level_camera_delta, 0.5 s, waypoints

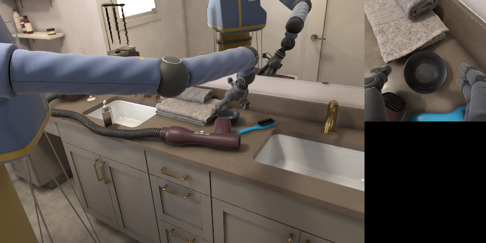R 179 622 1316, -20 82 54, 94 0 34, 150, tips 0 -87 177, 15 86 178, -15 85 178. Camera 709, -4 45 89, 100 9 0

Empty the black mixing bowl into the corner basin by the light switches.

R512417468500500500501t500499500i500500500m500500500
